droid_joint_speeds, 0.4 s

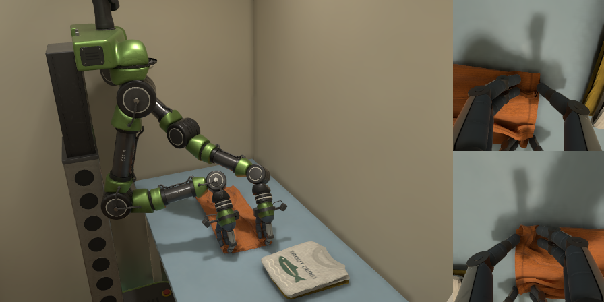R joints 11 -23 124 -38 -89 -109, 317 -337 821, 0 0 -100, -8 100 0, 25, tips 0 -22 145, 12 20 146, -12 20 147. L joints -52 48 31 34 -52 122, 462 -348 821, 0 0 -100, -9 -100 0, 25, tips 0 22 146, 12 -21 146, -12 -21 147. Torso joints 634. Base. Camera -73 -1442 1693, 31 86 -39, 93 -35 -3

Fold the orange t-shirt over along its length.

[0.01, 0.00, -0.02, 0.00, 0.01, 0.00, 0.79, 0.000, 0.000, 0.000, 0.000, 0.000, 0.000, 0.000, 0.000, 0.000, 0.00, 0.01, -0.03, 0.01, 0.01, -0.01, 0.79, 0.000, 0.000, 0.000, 0.000, 0.000, 0.000, 0.000, -0.003, -0.002, 0.000, 0.000, 0.000, 0.000]
